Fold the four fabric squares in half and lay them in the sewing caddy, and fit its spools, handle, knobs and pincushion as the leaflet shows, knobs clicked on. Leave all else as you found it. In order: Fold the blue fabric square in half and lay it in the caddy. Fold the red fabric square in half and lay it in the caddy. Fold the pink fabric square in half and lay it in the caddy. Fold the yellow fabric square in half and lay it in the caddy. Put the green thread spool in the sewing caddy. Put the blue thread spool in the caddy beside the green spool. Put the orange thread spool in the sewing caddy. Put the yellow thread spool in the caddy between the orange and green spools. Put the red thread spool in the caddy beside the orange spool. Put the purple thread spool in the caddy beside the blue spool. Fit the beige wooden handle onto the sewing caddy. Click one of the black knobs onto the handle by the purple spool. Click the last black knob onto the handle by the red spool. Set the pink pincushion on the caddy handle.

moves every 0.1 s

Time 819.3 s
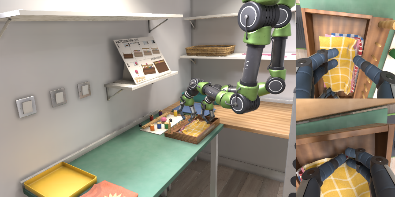C516 R593663641503600498576496436000t500492645i512507646m488508646e681591592 L552640603500600500420499560027t500523646i512479647m488478647e606590516

R501491500
Rt500496500i500503500m500502500
Rt500497500
R500498499t500497500
hold
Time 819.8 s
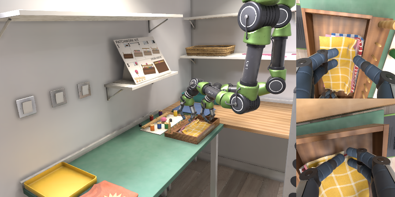C516 R593660641503600498576496435003t500489645i512510646m488510646e681591592 L552640603500600500420499560027t500523646i512479647m488478647e606590516

hold
R500497499t500493500i500507500m500507500
R500493499t500485500i500515500m500515500
R499487499500500501500t500485500i500515500m500515500
R498482498501499502500
R495477497
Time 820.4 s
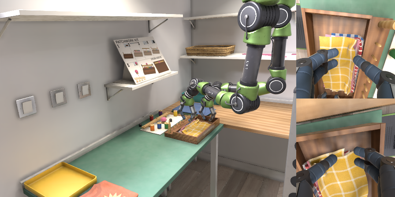C516 R593657641503600498576497436033t500474645i512524646m488524646e681591591 L552640603500600501420499560027t500523646i512479647m488478647e606590516

R492474496501500502500
R488473494m500501500
R485473492501500501500
R484476492
R484480492
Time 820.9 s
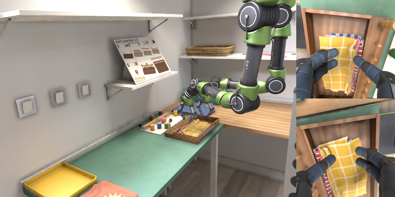C516 R589648639501600500577499436036t500473645i512526646m488526646e680591592 L552640603500600500420499560027t500523646i512479647m488478647e606590516

R487486493500500501500
R490490494
R494494496
hold
hold
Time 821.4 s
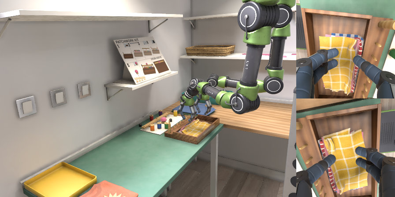C516 R584643637500600500577500436036t500473645i512526646m488526646e678591593 L552640603500600501420499560027t500523646i512479647m488478647e606590516

hold
R500497498t500496500i500504500m500504500 L501498496500499500500
R500495497500501500500 L501495492500498500500
R499492495500502500500 L502492486500497500500
R498489493500503500500 L502489480500495500500
R497485490500503500500 L502486473500494500500
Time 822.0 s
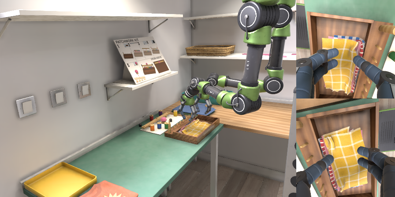C516 R583641636500600500576500434043t500469645i512530646m488530647e677591593 L552638600500600501418499558027t500523646i512479647m488478647e607590513

R496482489500504500500 L503482468500492500500
R496480488500505500500 L503480466500492500500
R496479488500505500500 L503480464500491500500
R496479487500505500500 L503480464499491500500
R495479487500505500500 L503480464499491500500
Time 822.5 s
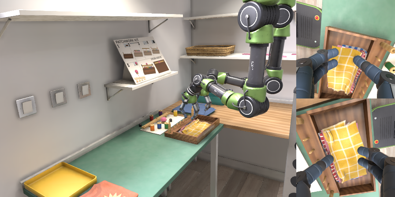C516 R582633632500600500571500430044t500469645i512530646m488530647e676591594 L553631586500600501412499548027t500523646i512479647m488478647e612591504

R495480487500505500500 L503480464499491500500
R495479488500505500500 L504480464500491500500
R496480487500505500500 L504480464500491500500
R496480488500505500500 L503480465500491500500
R496482488500504499500 L503481467499492500500
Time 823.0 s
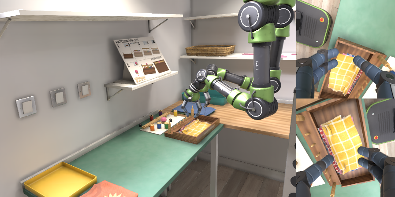C516 R579625627500600500566500425044t500469645i512530646m488530647e673591594 L554623572500600501407499536027t500523646i512479647m488478647e617590496

R497483490500504500500 L503484471499493500500
R498487492 L502487478499495500500
R499491495500502500500 L502491484500496500500
R500495497
hold
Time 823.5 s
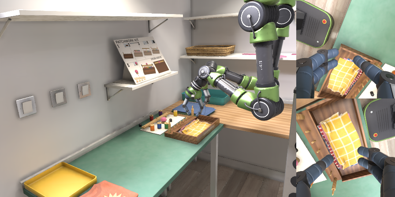C516 R578621624500600500563500423044t500469645i512530646m488530647e670590595 L555618564500600500404500530027t500523646i512479647m488478647e620589492

hold
hold
hold
B506503500
B517509501
B529516501
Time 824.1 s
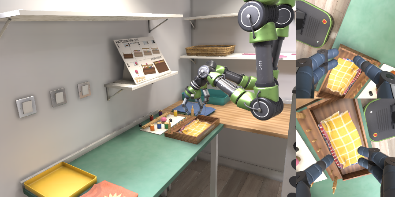C516 R577620624500600500563500423044t500469645i512530646m488530647e667590595 L554617563499600500404499529027t500523646i512479647m488478647e617589493

B540522502
B548526502
R495501500 B553529502
B554530502
L502499499 B553529502
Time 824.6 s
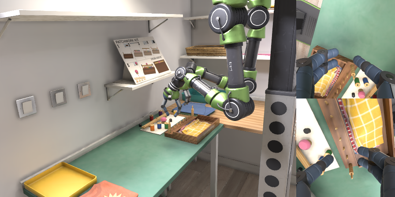C516 R545620628500600500564500423044t500469645i512530646m488530647e637590600 L522618568500600500404500528027t500523646i512479647m488478647e588589497

B549527502
B542523502
B533519501
B523513501
B512506501
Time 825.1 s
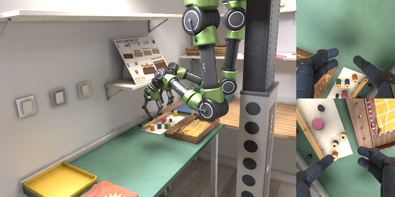C516 R521620631500600500564500423044t500469645i512530646m488530647e614590603 L498618570500600500404500528027t500523646i512479647m488478647e565589499

hold
hold
hold
hold
hold
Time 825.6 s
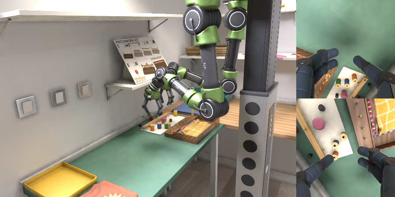C516 R521620631500600500564500423044t500469645i512530646m488530647e613590603 L498617570499600500404499528027t500523646i512479647m488478647e565589500

hold
hold
hold
hold
hold
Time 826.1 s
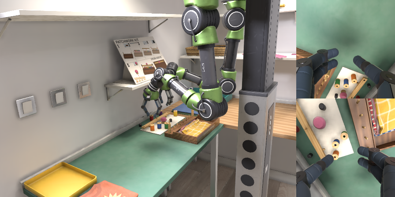C516 R520620631500600500564500423044t500469645i512530646m488530647e612590603 L497618570500600500404500528027t500523646i512479647m488478647e564589500

hold
hold
R500501500 L500501500
R501505499e500505500 L501505499e500505500
R502512499e500513500 L502512499e500513500
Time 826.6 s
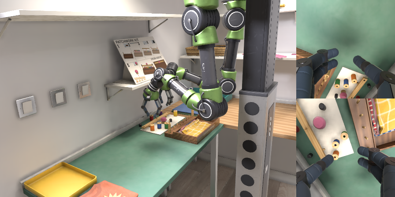C516 R520620631500600500564500423044t500469645i512530646m488530647e612591603 L497618570500600500404500528027t500523646i512479647m488478647e564590500

R502522499e500521500 L502522499e500521500
R501530500e501526500 L501530500e501526499
R501532500e501528500 L501532500e501527499
R501531500e501528500 L500531500e501528499
R501528500e500528500 L501527499e500528500
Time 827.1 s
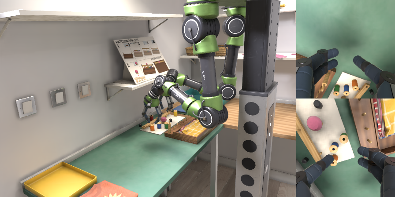C516 R520631631500600500564500423044t500469645i512530646m488530647e613600603 L497628570500600500404500528027t500523646i512479647m488478647e565599500

R501528499e500528500 L501527499e500528500
R501526499e499528500 L501526499e500528500
R501526499e499528500 L501527500e500528501
R501523500e498528500 L501524500e499528501
R500517500e497524500 L501517500e498525502
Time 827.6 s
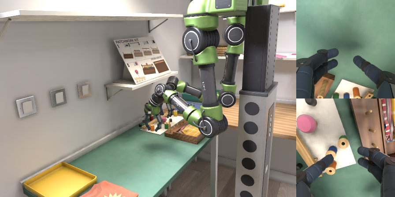C516 R520643631500600500564500423044t500469645i512530646m488530647e613612603 L497641570500600500404500528027t500523646i512479647m488478647e565610500

hold
hold
hold
hold
R502502500
R502504502
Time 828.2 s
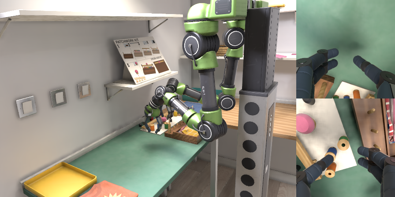C516 R520645631500600500564500423044t500469645i512530646m488530647e612615603 L498643570500600500404499528027t500523646i512479647m488478647e564614500

R502508504500501500500
R502512505
R503517506
R503520505500501500500
R502522504
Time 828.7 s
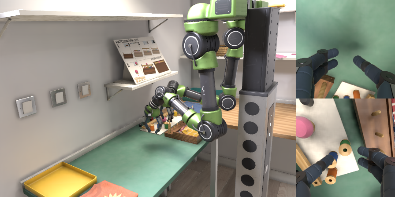C516 R521650633500600500564500423044t500469645i512530646m488530647e614616603 L497643570500600500404500528027t500523646i512479647m488478647e564614500

R502523502
R501521501
R501519500
R501514499
R501510499
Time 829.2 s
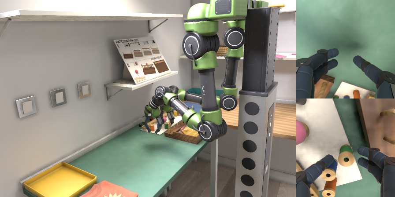C516 R521659634500600500563500423044t500469645i512530646m488530647e615616603 L497643570500600500404500528027t500523646i512479647m488478647e564614500

hold
R501503500
hold
hold
hold
Rt500503500i500496500m500496500
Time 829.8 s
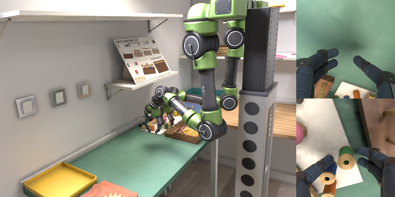C516 R521660634500600500563500423044t500469645i512530646m488530647e616616603 L497643570500600500404500528027t500523646i512479647m488478647e564614500

Rt500504500m500495500
Ri500495500
Rt500504500i500496500m500495500
Rt500504500i500496500m500495500
Ri500496500m500495500
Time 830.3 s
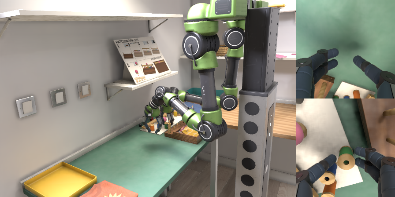C516 R521660634500600500563500423031t500475645i512524646m488523646e616616603 L497643570500600500404500528027t500523646i512479647m488478647e564614500

Rt500504500i500496500m500495500
Ri500496500m500495500
Rt500504500i500496500m500495500
Ri500496500m500495500
Rt500499501i500496501m500501500
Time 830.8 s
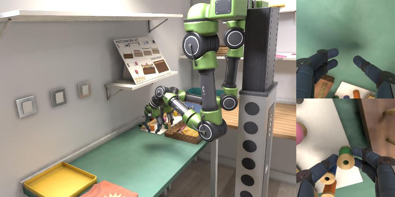C516 R521660634500600500563500423023t500478645i512518646m488518647e616616603 L497643570500600500404500528027t500523646i512479647m488478647e564614500

Ri500496500
Ri500495500
Ri500494500
hold
Rt500504499i500499499m500498499
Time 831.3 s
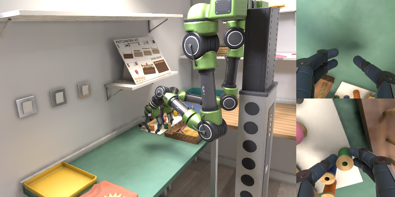C516 R521660634500600500563500423023t500476646i512513647m488520647e616616603 L497643570500600500404500528027t500523646i512479647m488478647e564614500

Rt500508497i500498498m500495498
Ri500498498
Ri500496498m500495499
Rt500506498i500494498m500493498
Rt500507498i500493498m500492498
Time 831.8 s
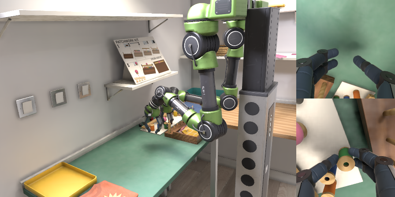C516 R521660634500600500563500423019t500479645i512513646m488519646e616616603 L497643570500600500404500528027t500523646i512479647m488478647e564614500

hold
Ri500494498
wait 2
R500496499
R501492499
R501487499
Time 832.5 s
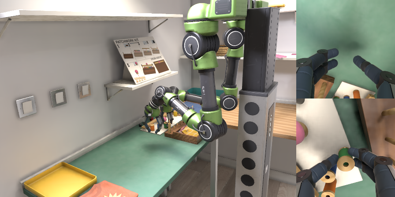C516 R521660633500600500563500423019t500479645i512513646m488518646e616616603 L497643570500600500404500528027t500523646i512479647m488478647e564614500

R502482500
R503477500
R504475500
R507475501
R511476502
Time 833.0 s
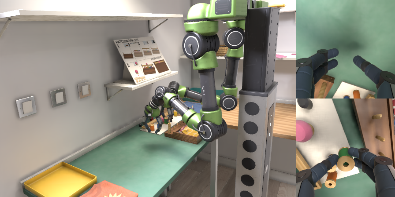C516 R522650634500600500563500423019t500479645i512513646m488518646e615616603 L497643570500600500404500528027t500523646i512479647m488478647e564614500

R517478503500499500500
R522480504500498500500
R527483505500498500500
R530486506500498500500
R530490507500498500500
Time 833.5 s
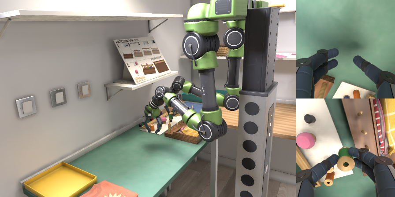C516 R532643636500600500565500424019t500479645i512513646m488518646e621616602 L498643570500600500404500528027t500523646i512479647m488478647e564614500

R530495507500498500500
R529498506500498499500
R528500506500498499500
R528502506499498498500
R529504507
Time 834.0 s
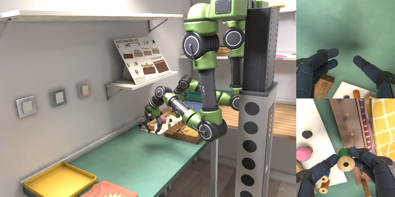C516 R542643638501600499567499426019t500479645i512513646m488518646e630615598 L497643570500600500404500528027t500523646i512479647m488478647e564614500

R527505506499499498500
R524506505499499498500
R518505504
R513504503500499499500
hold
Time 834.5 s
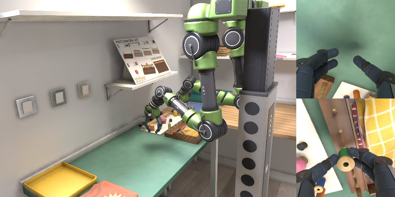C516 R551645641503600498568497427019t500479645i512513646m488518646e636614595 L498643570500600500404500528027t500523646i512479647m488478647e564614500

hold
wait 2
R501501499
R501503499
R501504499
R501505500m500492497
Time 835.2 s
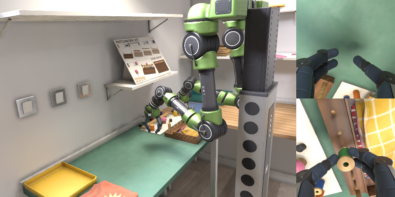C516 R552646640504600498568496427019t500479645i512513646m488518646e637614594 L498643570500600500404500528027t500523646i512479647m488478647e564614500

R500505500
R500506500
R501506499
R501506499
R501505499
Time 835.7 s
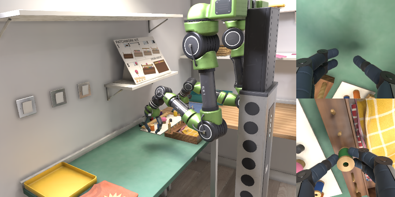C516 R552649641504600498568496427019t500479645i512513646m488518646e638614594 L498643570500600500404500528027t500523646i512479647m488478647e564614500

R501505500
R501505500
R501506500
R500506499
R500506499
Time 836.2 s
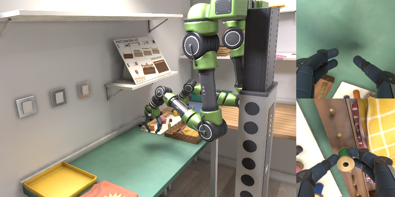C516 R552651641503600498568496427019t500479645i512513646m488518646e638614594 L498643570500600500404500528027t500523646i512479647m488478647e564614500

R501505499
R501505499
R501505500
R501505500
R501506500
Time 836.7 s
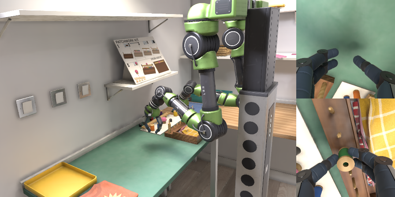C516 R552653641504600498568496427019t500479645i512513646m488518646e639614593 L498643570500600500404500528027t500523646i512479647m488478647e564614500

R500506499
R500506499
R500505499
R501504500
Rt500508498i500493497m500491497
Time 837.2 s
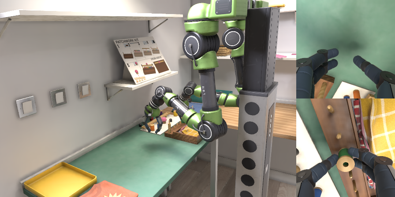C516 R552655641503600498568497427019t500479645i512513646m488518646e639613593 L498643570500600500404499528027t500523646i512479647m488478647e564614500

R501499499t500509498i500492497m500490497
hold
hold
R500500500i500493497
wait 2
Rt500505499i500497499m500495499
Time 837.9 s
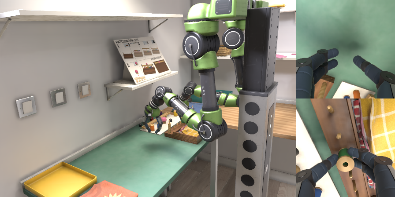C516 R552655641503600498568497427019t500479645i512512646m488518646e639613593 L498643570500600500404499528027t500523646i512479647m488478647e564614500

Rt500499500i500499500m500499500
Rt500498500i500501500m500501500
Rt500497500i500503500m500503500
Rt500496500i500504500m500504500
Rt500492500i500513500m500508500
Ri500514500m500508500
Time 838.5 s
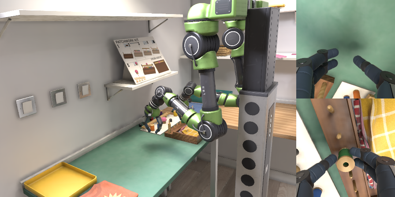C516 R551655641503600498568496427026t500475645i512516646m488521646e639614593 L498643570500600500404500528027t500523646i512479647m488478647e564614500

R501499499i500512500m500507500
hold
hold
hold
hold
R501495500
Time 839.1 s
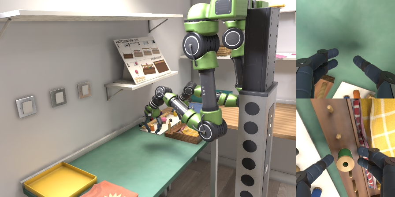C516 R552655640503600498568496427043t500469645i512529646m488529646e639613593 L498643570500600500404500528027t500523646i512479647m488478647e564614500

R501490500
R500481500499500501500
R500476499
R499477499
R496483498
